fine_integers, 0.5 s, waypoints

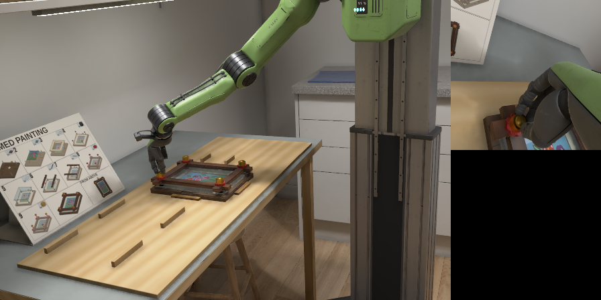R 354 -607 84, -7 3 -100, -54 -84 1, 5, tips 8 37 121, 25 58 125, 5 57 124, -10 43 56. Base. Camera 1536 530 648, -77 -56 -30, -57 82 -7
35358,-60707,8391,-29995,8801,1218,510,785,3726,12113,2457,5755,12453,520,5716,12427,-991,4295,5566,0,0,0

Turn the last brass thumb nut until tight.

35243,-60543,7991,-29005,12075,175,17,1685,5126,11613,2141,4606,11987,559,4987,12074,-993,4298,5558,0,-1,5
